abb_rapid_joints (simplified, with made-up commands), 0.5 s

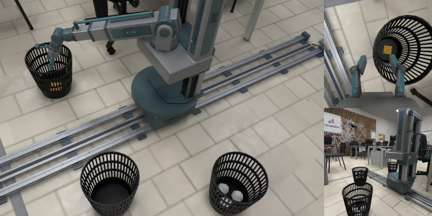R joints 37 73 78 78 3 -49 154, 595 -402 377, 34 -21 -92, -24 -96 13, 61. Torso joints 280. Base. Camera 860 1102 1772, -38 -49 -78, -85 52 9
MoveAbsJ [37.1,72.6,77.5,77.5,2.6,-49.3,154.1], v10, fine, tool0;
g_MoveTo 61.0;
Set_torso [279.9];
Set_base [0.0,0.0,0.0];

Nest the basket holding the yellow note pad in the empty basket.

MoveAbsJ [36.7,67.7,93.5,93.4,2.9,-44.4,153.6], v150, fine, tool0;
